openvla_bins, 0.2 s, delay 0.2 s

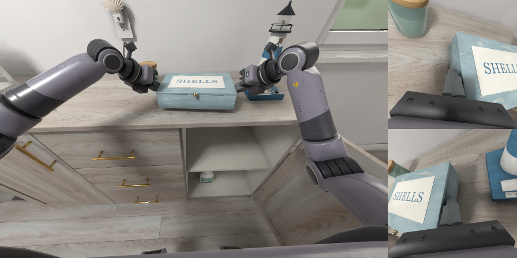R 157 -149 489, -39 6 92, 92 8 38, 0. L -133 -157 507, 39 10 92, 92 1 -39, 0. Camera 1147, 0 -73 -68

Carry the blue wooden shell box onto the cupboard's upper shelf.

134 137 119 128 124 127 0 131 138 118 129 136 127 0
